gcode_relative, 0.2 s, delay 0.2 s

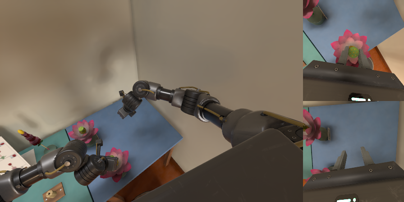R 605 -76 966, 38 18 -91, 42 -91 0, 44. L 390 65 947, 37 -23 -90, -52 -85 1, 29. Base. Head -24 50. Camera 121 -31 1636, 59 -26 -77, -41 -91 0

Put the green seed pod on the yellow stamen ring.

T2 G91 G1 X0.2 Y-0.3 Z-8.2 A0.0 B0.0 C0.0 S0.3
